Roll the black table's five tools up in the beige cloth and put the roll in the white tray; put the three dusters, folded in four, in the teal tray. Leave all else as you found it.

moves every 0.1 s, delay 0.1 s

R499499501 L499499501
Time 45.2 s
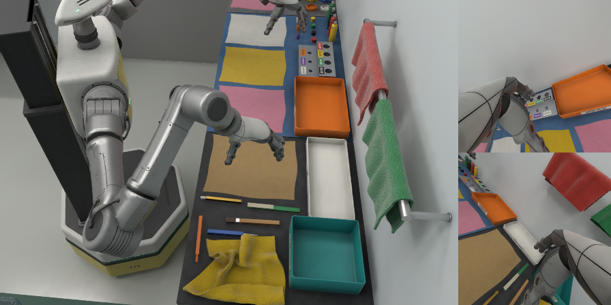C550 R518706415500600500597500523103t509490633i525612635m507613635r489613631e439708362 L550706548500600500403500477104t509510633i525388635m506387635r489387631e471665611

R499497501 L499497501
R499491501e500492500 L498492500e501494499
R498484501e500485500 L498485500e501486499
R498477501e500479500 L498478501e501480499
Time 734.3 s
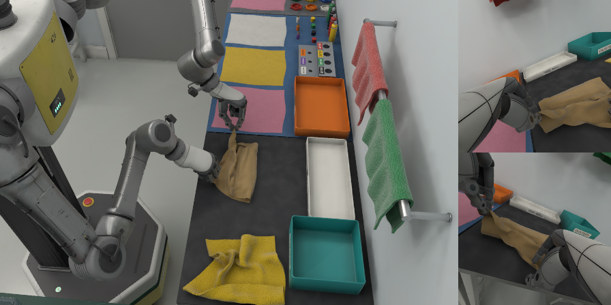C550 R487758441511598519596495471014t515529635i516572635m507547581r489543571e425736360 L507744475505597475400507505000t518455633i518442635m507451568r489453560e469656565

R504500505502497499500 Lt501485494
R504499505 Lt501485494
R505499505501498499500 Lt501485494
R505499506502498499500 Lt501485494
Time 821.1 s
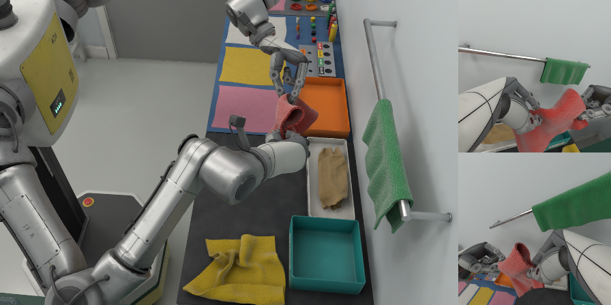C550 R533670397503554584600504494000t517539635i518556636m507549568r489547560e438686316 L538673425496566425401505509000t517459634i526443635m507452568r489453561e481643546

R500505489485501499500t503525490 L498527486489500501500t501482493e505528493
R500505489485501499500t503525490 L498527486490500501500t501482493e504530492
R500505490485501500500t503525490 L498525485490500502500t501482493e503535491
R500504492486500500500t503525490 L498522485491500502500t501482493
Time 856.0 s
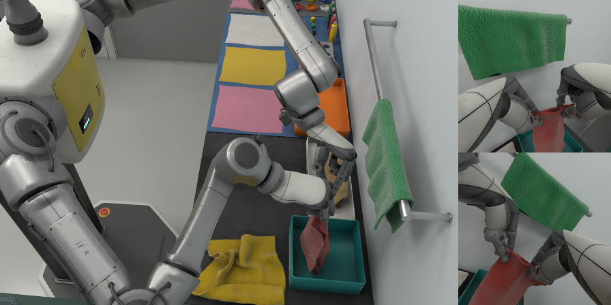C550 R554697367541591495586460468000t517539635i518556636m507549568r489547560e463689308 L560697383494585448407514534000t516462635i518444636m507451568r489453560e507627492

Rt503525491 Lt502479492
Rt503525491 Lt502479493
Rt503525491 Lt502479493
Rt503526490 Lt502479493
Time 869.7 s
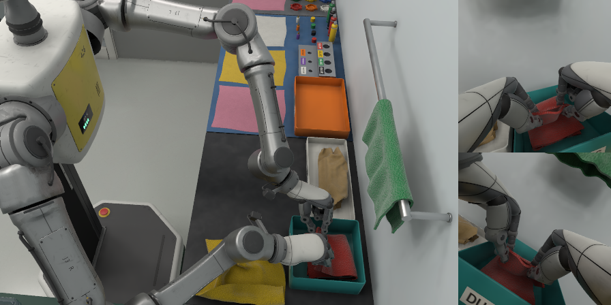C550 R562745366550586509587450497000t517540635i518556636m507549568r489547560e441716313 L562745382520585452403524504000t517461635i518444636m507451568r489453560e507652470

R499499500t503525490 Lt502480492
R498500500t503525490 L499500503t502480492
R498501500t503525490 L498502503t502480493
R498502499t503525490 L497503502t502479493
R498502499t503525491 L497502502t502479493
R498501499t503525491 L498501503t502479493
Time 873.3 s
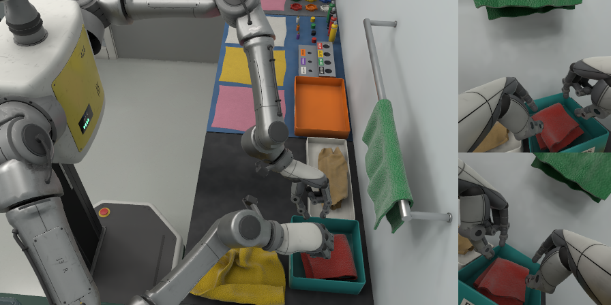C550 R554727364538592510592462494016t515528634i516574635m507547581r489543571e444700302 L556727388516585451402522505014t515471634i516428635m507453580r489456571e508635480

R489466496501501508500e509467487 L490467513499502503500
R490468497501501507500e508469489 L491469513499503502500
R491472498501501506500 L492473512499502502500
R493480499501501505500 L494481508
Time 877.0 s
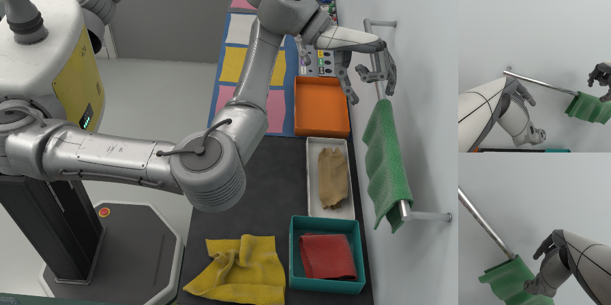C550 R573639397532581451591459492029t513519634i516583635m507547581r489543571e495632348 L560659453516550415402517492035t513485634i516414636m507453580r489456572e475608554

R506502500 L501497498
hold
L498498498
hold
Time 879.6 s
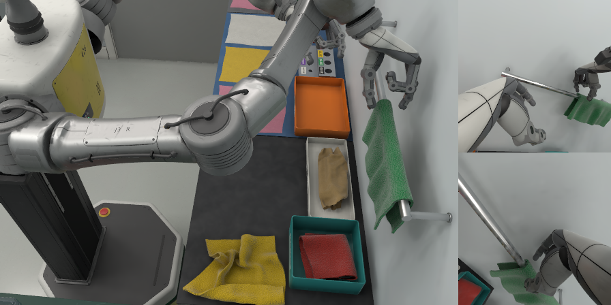C550 R581646398500588453600495491026t514521634i517580635m507547580r489543571e498629360 L560659452516549414402517491035t513485634i516414636m507453580r489456572e475609554

R499509499
R499506498
R499503498
hold
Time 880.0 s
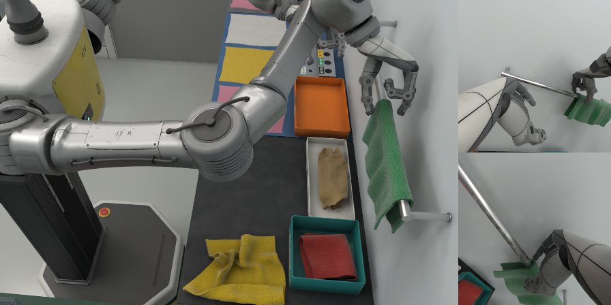C550 R581649397500588453600495491026t514521634i517581635m507547581r490543571e498631359 L560659452516549414402517491035t513485634i516414636m507453580r489456572e475609554

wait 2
Rt501504500i500497500
Rt501505500i500495500
Rt501505500
Rt501504500i500495500
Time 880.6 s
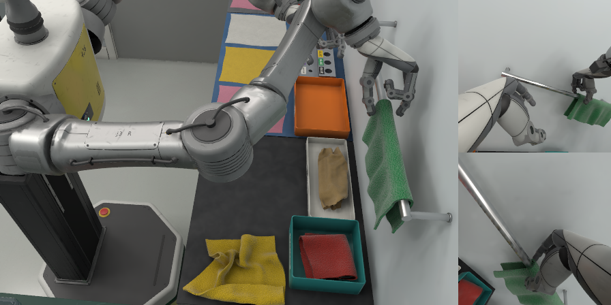C550 R581649397500588453599495491020t514525634i517577635m507547581r490543571e498631359 L560659452516549414402517491035t513485634i516414636m507453580r489456572e475609554

Rt501504500i500495500
Rt501504500i500495500
Rt501504500i500495500
Rt501504500i500495500
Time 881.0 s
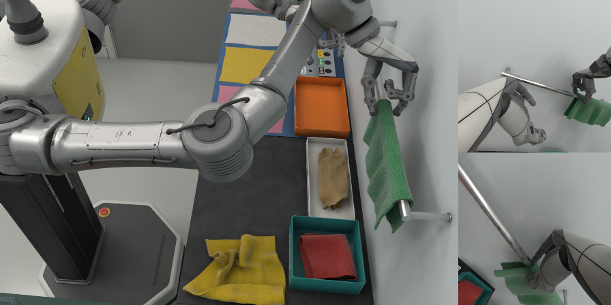C550 R581649397500588453599495491014t515529634i517572635m507547581r490543571e498631359 L560659452516549414402517491035t513485634i516414636m507453580r489456572e475609554

Rt501504500i500495500
Rt501505500i500495500
Rt501506500i500494500
R499500499t501506500i501493500
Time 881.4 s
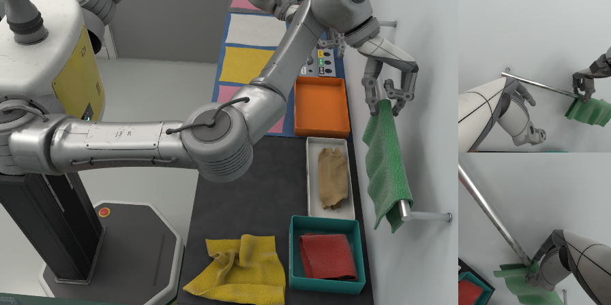C550 R581649397500588453599495491010t515531635i516568636m507547581r490543571e498631359 L560659452516549414402517491035t513485634i516414636m507453580r489456572e475609554

Rt500502499i501492499
Rt501508498i501492498m500500499
Rt502513497i502487496m500500497r500500498
Rt502515497i502486496m500500496r500500497
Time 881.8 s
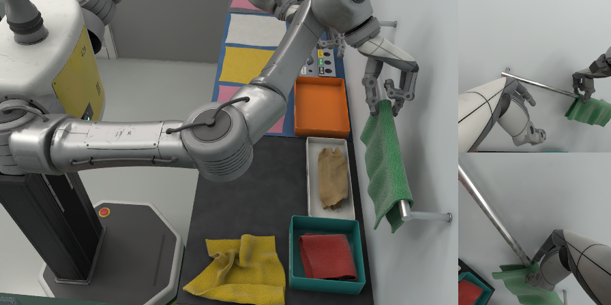C550 R581649397500588453599495491010t515530635i516566637m507547580r490543571e498631359 L560659452516549414402517491035t513485634i516414636m507453580r489456572e475609554

Rt502515497r500500497
Rt502515497m500500497r500500497
Rt501514497m500500497r500500497
Rm500500497r500500497
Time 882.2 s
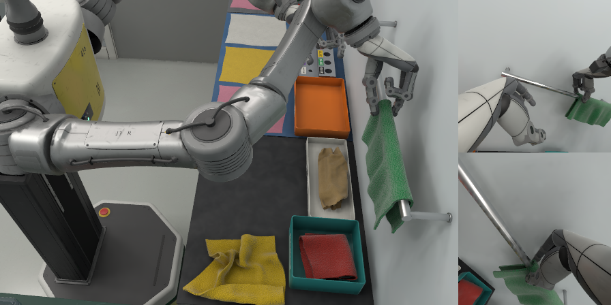C550 R581649397500588453600495491009t515531635i516566637m507547575r490543567e498631359 L560659452516549414402517491035t513485634i516414636m507453580r489456572e475609554

Rm500500497r500500497
Rm500500497r500501497
Rm500500497r500501497
Rm500500497
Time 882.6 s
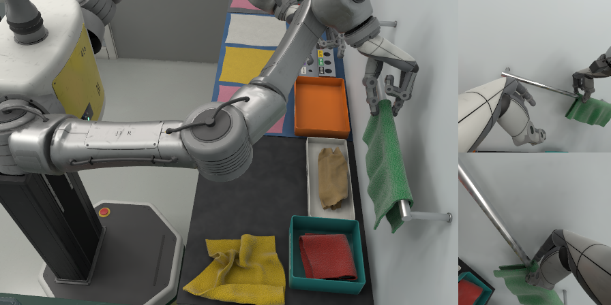C550 R581649397500588453600495491009t515531635i516566637m507548572r490544563e498631359 L560659452516549414402517491035t513485634i516414636m507453580r489456572e475609554

Rm500500497r499501498
Rm500500497
Rm500501498r500501499
Rr500502499
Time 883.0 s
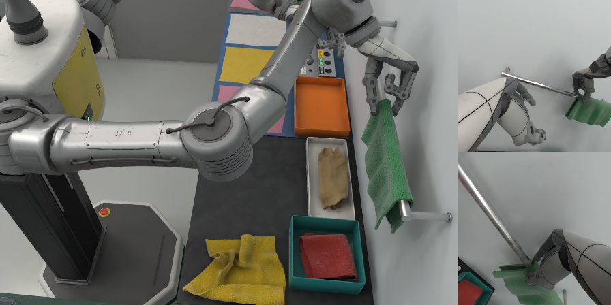C550 R581649397500588453600495491010t515531635i516566637m507548568r489545561e498631359 L560659452516549414402517491035t513485634i516414636m507453580r489456572e475609554

R498499499
R498497499
R499496498t502514497
R498495498t502515496
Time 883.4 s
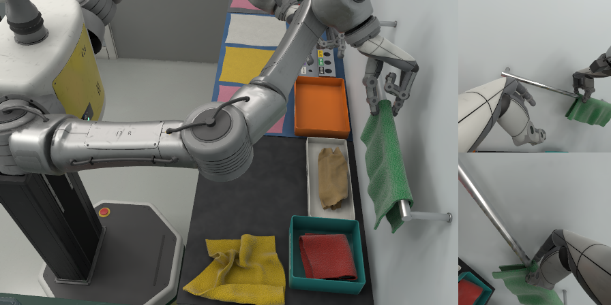C550 R581649397500588453600495491010t515531636i516566637m507549568r489547560e498631360 L561659452516549414402517491035t513485634i516414636m507453580r489456572e475609554

R498494499t502515496
R498494499t502515496
R498493499t502515496
R498494499t502515496
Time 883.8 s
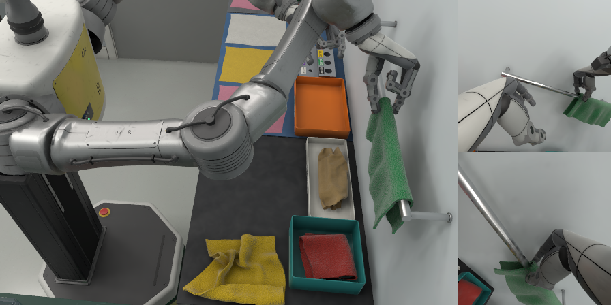C550 R581647397500588453599495491008t515532635i517565636m507549568r489547560e498630360 L560658452516549414402517491035t513485634i516414636m507453580r489456572e475609555

R498497499t501513497
R499499499t501510498
R500499499t500507498
R499498499t500507498
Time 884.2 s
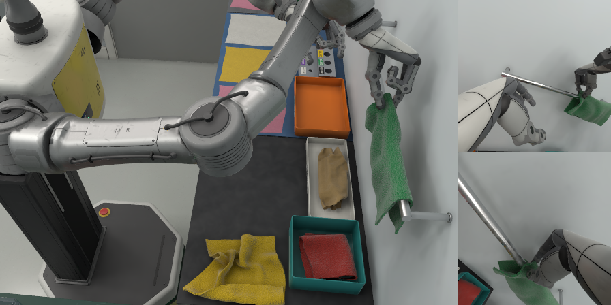C550 R581645397500588453599495491000t517539634i517560636m507549568r489547560e498629361 L560659452516549414402517491035t513485634i516414636m507453580r489456572e475609554

R498497499t500507498i501491497
R498496498t500507498
R498496498t500507498
R498496499t500507498
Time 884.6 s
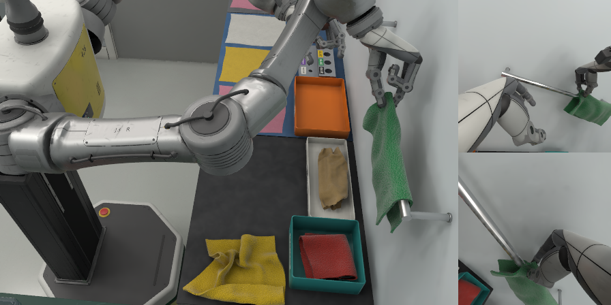C550 R581644397500588453599495491000t517539634i517560635m507549568r489547560e498628361 L561659452516549414402517491035t513485634i516414636m507453580r489456572e475609554

R498495499t500507498
R498495499t500507498
R499495499t500507498
R499496499t500507498
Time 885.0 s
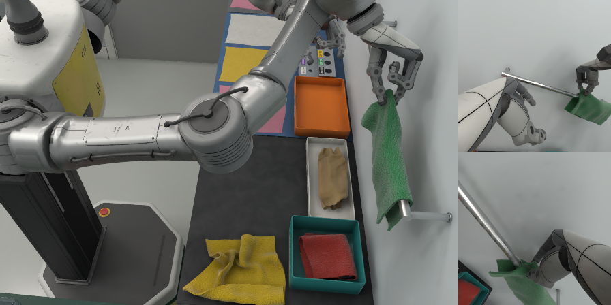C550 R581642397500588453599495491000t517539634i517560635m507549568r489547560e498627361 L560659452516549414402517491035t513485634i516414636m507453580r489456572e475609554

R498496499t500507498
R498496498t500507498
R498497498t500507498
Rt500507498
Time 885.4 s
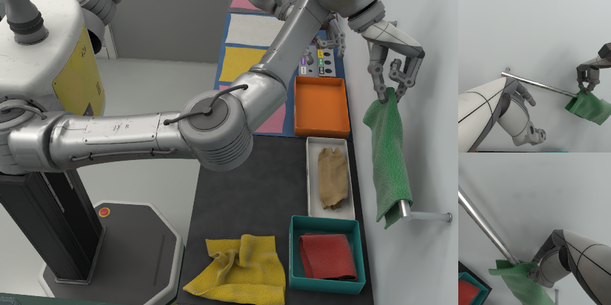C550 R581641397500588453599495491000t517539634i517560635m507549568r489547560e497627361 L560659452516549414402517491035t513485634i516414636m507453580r489456572e475609554

Rt500507498
Rt500507498
Rt500507498
Rt500507498
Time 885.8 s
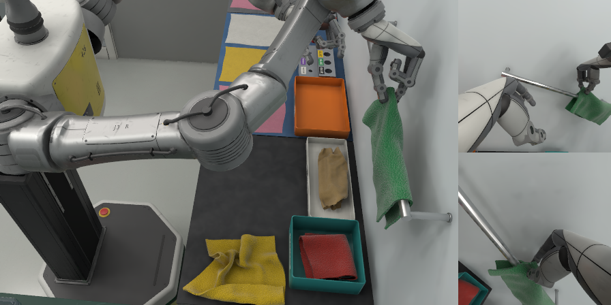C550 R581641397500588453599495491000t517539634i517560635m507549568r489547560e497627361 L560659452516549414402517491035t513485634i516414636m507453580r489456572e475609554

Rt500507498
Rt501508498i502491497
R498498499t501513496i503485495 L500497497
R498497499501500500500t501515495i503483494 L501494495
R498494497503500499500t501516495i502483493 L505488489500500501500
R498492496506500499500t501516495i502482493 L509482483
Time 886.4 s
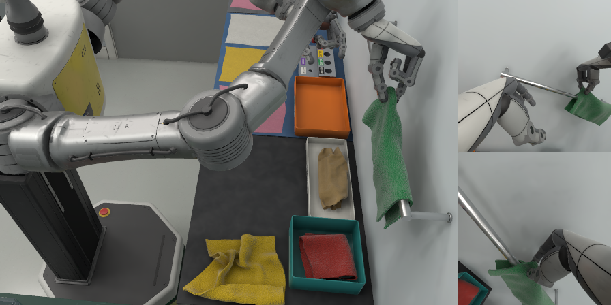C550 R581640397500589454599495491000t517540634i518559636m507549568r489547560e497626361 L561657451516549414402517491035t513485634i516414636m507453580r489456572e476606552

R498490495508499499500t501516494i503483493 L512476476500501501500
R498489495508499499500t501516494 L513473474500501502500
R497488495508500498500t501517494i503482493e497496492 L513472475
R497489495508500498500t501517494 L513474476501500501500
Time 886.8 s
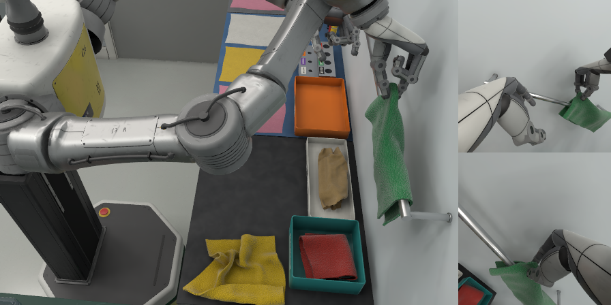C550 R581637396502593462600495492000t517540634i517559636m507549568r489547560e497626358 L566649443514549414401515493035t513485634i516414636m507453580r489456572e478597541

R498488496508500498500t501517494 L511479478501500501500
R498489496508499499500t501517494 L509483479500500501500
R498490496508499499500t501517494 L508487480500500501500
R498491496507500499500t501517494 L508490481500500501500
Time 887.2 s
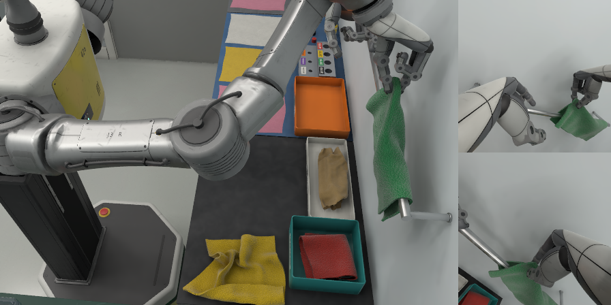C550 R580632395504597475599493492000t517540634i517559636m507549568r489547560e495624353 L572639432512549414401512493035t513485634i516414636m507453580r489456572e479583521

R498490496507500499500t501517494 L507490481500500501500
R498490496507499499500t501517494 L506490482500500501500
R498489496507499498500t501517494 L506490482500500501500
R498490496507500498500t501517494 L506491482500500501500
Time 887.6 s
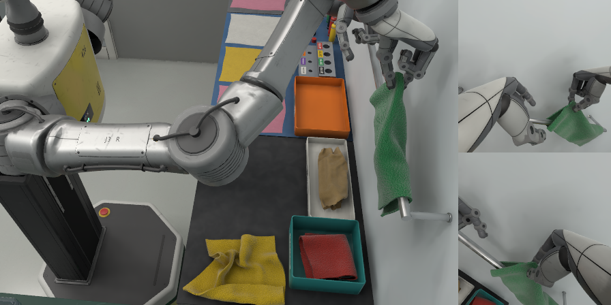C550 R580629394506599485599493492000t517540634i517559636m507549568r489547560e494624350 L575636424510550414401510494035t513485634i516414636m507453580r489456572e479579508

R498490497507500499500t501517494 L506492483500500501500
R498492497506499499500t501517494 L506492485500500501500
R498494498504500499500t501517494 L504493489
R498496499502500500500t501517494 L501496494500500500500
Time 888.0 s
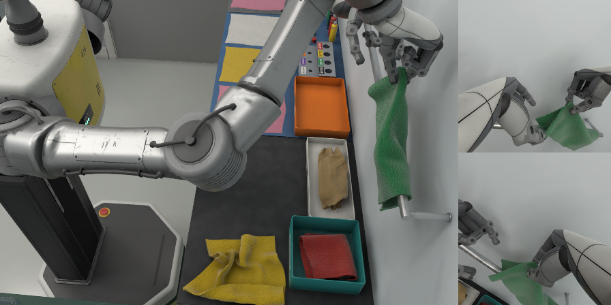C550 R580625393508600494599491492000t517540634i517559636m507549568r489547560e493624348 L579632417509550414401509495035t513485634i516414636m507453580r489456572e479577497

R498497501501500500500t501517494 L500498499
Rt501517494 L499499501
Rt501517494
Rt501517494
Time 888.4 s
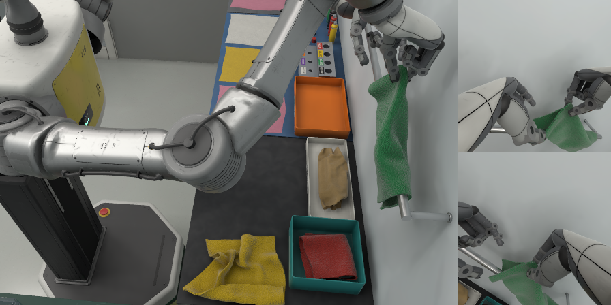C550 R580625393508600496599492491000t517540634i517559636m507549568r489547560e493624348 L579632416509550414400509495035t513485634i516414636m507453580r489456572e479577496

Rt501517494
Rt501517494
Rt501517494 L498499501
R498499502t501517494 L498499502
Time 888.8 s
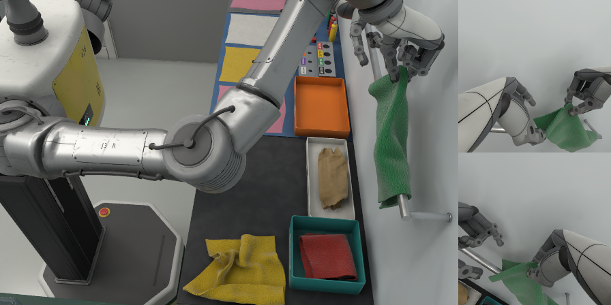C550 R580625393508600496599492491000t517540634i517559636m507549568r489547560e493624348 L579632416509550414400509495035t513485634i516414636m507453580r489456572e479577496

Rt501517494
Rt501517494
Rt501517494
Rt501517494
Rt501517494
Rt501517494
Rt501517494
Rt501517494
Rt501517494
Rt501517494 Lt500501500i500498500
Rt501517494 L499500500t499505500i500495500
Rt501517494 L499501499500501501500t499506500i500494500
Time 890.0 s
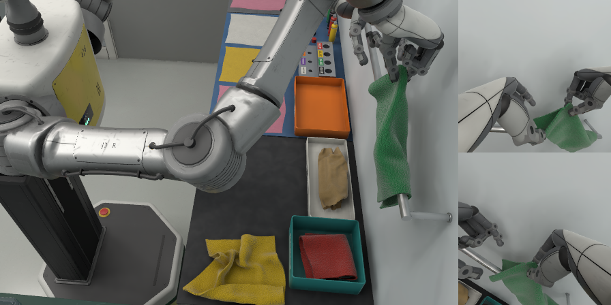C550 R580625393508600496599492491000t517540634i517559636m507549568r489547560e493624348 L579632416509550414401509495036t513485634i516413636m507453580r489456572e479577496

Rt501517494 L500504498499502501500
Rt501517494 L501506497499503501500
Rt501517494 L502508497499504501500e513513500
Rt501517494 L502507496499504501500e513513499
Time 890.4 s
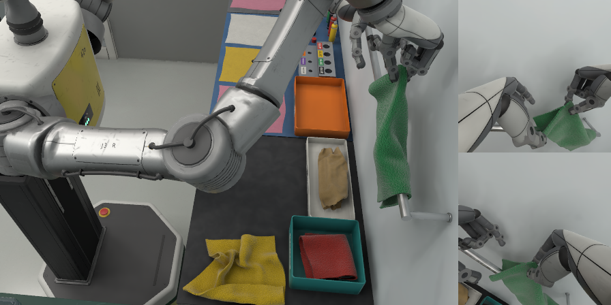C550 R580625393508600496599492491000t517540634i517559636m507549568r489547560e493624348 L579634415505549413400507498044t512491634i516408636m507453580r489456572e481580496

Rt501517494 L502508496499503501500e512513498
Rt501517494 L500508494499503501500i500501500e511512495
Rt501517494 L500507491i500502500e510511492
Rt501517494 L499506489500501500500t500502500i500499500e509510491
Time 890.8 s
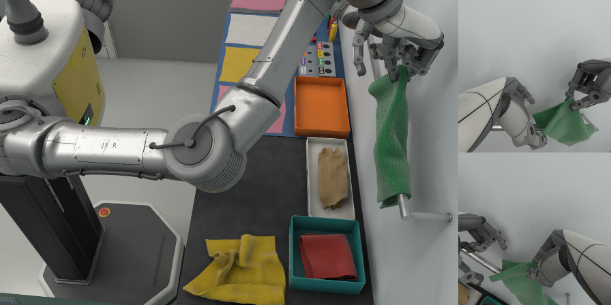C550 R580625393508600496599492491000t517540634i517559636m507549568r489547560e493624348 L580638413500548412400505503044t512491634i516408636m507453580r489456572e485583495

Rt501517494 L499507487t500499500i500499500e508509490
Rt501517494 L499507487t500496500i500505500m500500499r500500499e508509490
Rt501517494 L498505488t500489499i500513499m500500496r500500497
Rt501517494 L498504491t500503500i500499500m500501500r500500499
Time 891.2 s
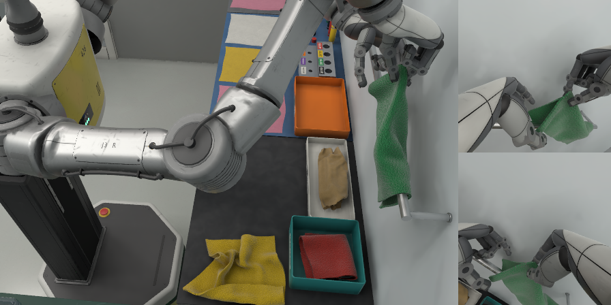C550 R580625393508600496599492491000t517540634i517559636m507549568r489547560e493624348 L581641407499549413400505504041t512489634i516411636m507453580r489456571e487586492

Rt501517494 L498503494t500503500i500495500m500500501r500500501
Rt501517494 L498501497t500503500i500494500
Rt501517494 L498500499t500501500i500498500
Rt501517494 Li500499500
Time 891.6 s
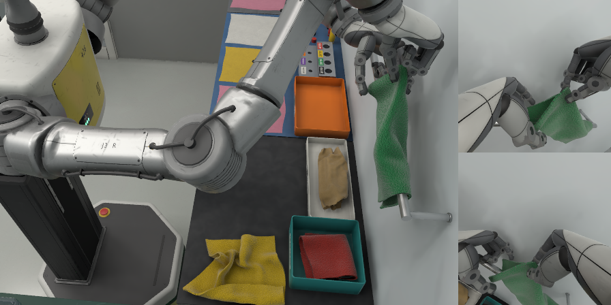C550 R580625393508600496599492491000t517540634i517559636m507549568r489547560e493624348 L580642405499548413400505504041t512489634i516410635m507453580r489456571e488586491

Rt501517494 Lt500501500
Rt501517494
Rt501517494
Rt501517494
Rt501517494 Li500502500
Rt501517494 Lt500498500i500505500
Rt501517494 L499498500
Rt501517494 Lt500498500i500505500
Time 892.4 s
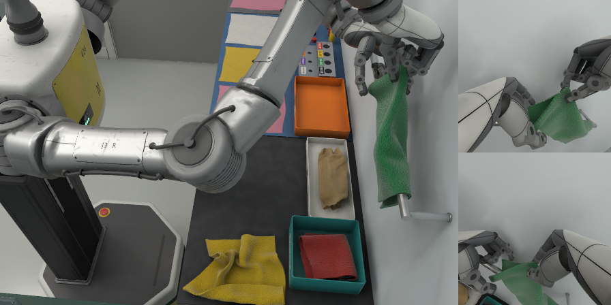C550 R580625393508600496599492491000t517540634i517559636m507549568r489547560e493624348 L581642405499548412400505504040t512489634i516413635m507453580r489456571e488586491

Rt501517494 Lt500498500
Rt501517494
Rt501517494 Lt500498500
Rt501517494 Lt500498500
Rt501517494 Lt500497500
Rt501517494
Rt501517494 Lt500501500i500501500
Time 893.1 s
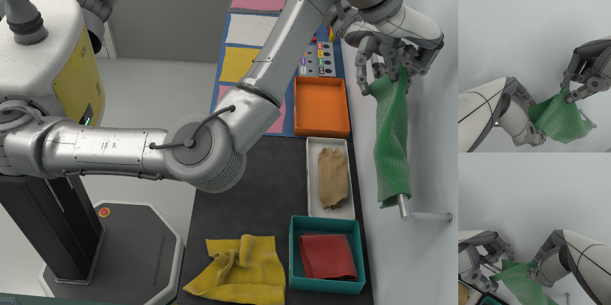C550 R580625393508600496599492491000t517540634i517559636m507549568r489547560e493624348 L581642404499548413400505504034t513485634i516415636m507453580r489456571e487586491

Rt501517494 Lt500496499i500506499m500500499r500500499
Rt501517494 Lt500499500i500499500m500501500r500501500
Rt501517494 Lt500498500i500501500
Rt501517494 Lt500494500i500506500m500500499r500500499
Rt501517494 L499498500t500493499i501509499m500500496r500500497
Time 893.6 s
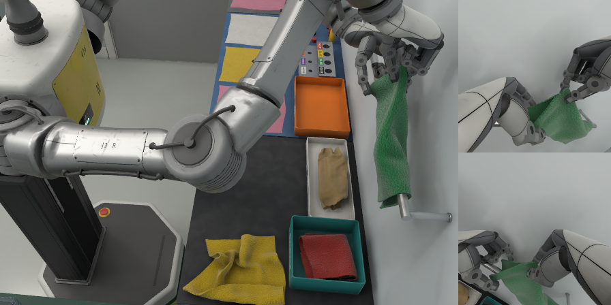C550 R580625393508600496599492491000t517540634i517559636m507549568r489547560e493624348 L581642404499548413400505504030t513482634i516419635m507453580r489457571e487586491

Rt501517494 L499497499t500496499i500506499
Rt501517494 L498496499t500498500i500503500m500500497r500500497
Rt501517494 L498496499m500500497r500499497
Rt501517494 Lt500500501i500500501m500499498r500499498
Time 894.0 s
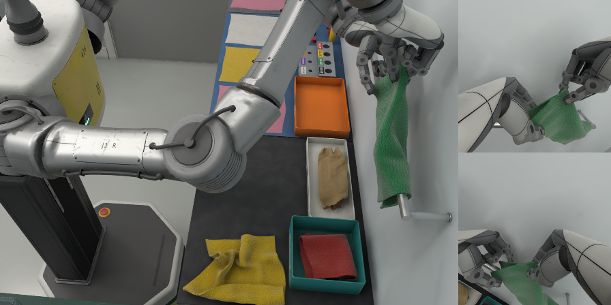C550 R580625393508600496599492491000t517540634i517559636m507549568r489547560e493624348 L581641404499548413400505504022t514478634i517425635m507453575r489457567e487586490

Rt501517494 Li500501500m500499500r500499500
Rt501517494 Lt500499500m500500502
Rt501517494 Lm500500503r500500502
Rt501517494
Rt501517494 Lm500500502r500501502
Rt501517494 Lt500497500i500503500
Rt501517494 Lt501492499i501508499m500500499r500500499
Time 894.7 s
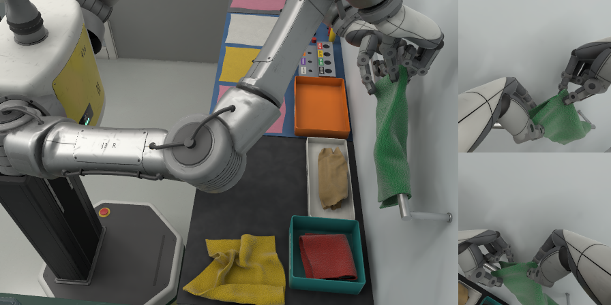C550 R580625393508600496599492491000t517540634i517559636m507549568r489547560e493624348 L581641404499548413400505504020t514476634i517426635m507453577r489457569e487586490

Rt501517494 Lt501486497i502514497m500500497r500499497
Rt501517494 Lt501484496i502516495r500500497
Rt501517494 Lt500487497i501512496m500500497r500500497
Rt501517494 Lt500492498m500500497r500499497
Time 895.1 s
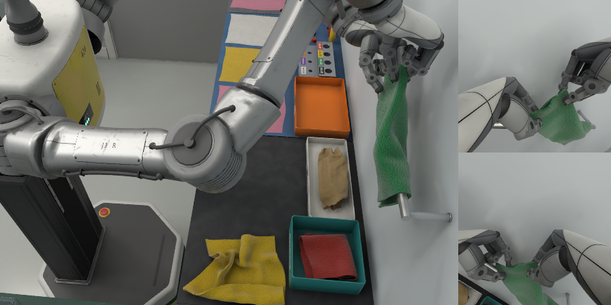C550 R580625393508600496599492491000t517540634i517559636m507549568r489547560e493624348 L581641404499548413400505504000t517462631i519441631m507453574r489456566e487586490

Rt501517494 Lt499494499i500505499m500500497r500499497
Rt501517494 Lt500494499i501506499m500500497r500499497
Rt501517494 Lt500493498i501507498m500500497r500499497
Rt501517494 Lt500492498i501508498m500499497
Rt501517494 Lt500491498i501508498r500499498
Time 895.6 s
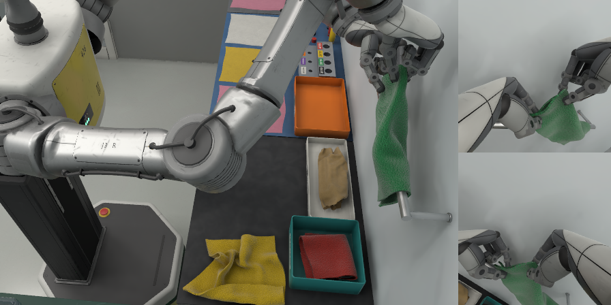C550 R580625393508600496599492491000t517540634i517559636m507549568r489547560e493624348 L581641404499548413400505504000t517461632i518442633m507452569r489454561e487586490

Rt501517494 L499498501t500491497i501509497m500499498
R498498500501499499500t501517494 L498497501501499499500t500489497
R497497499502498497500t501517494 L497496501502498497500t501489497i502510497
R495496498505496493500t501517494 L496493501504496494500t501489497
R493494498507494490500t501517494 L495489502507494491500t501489496i502511496
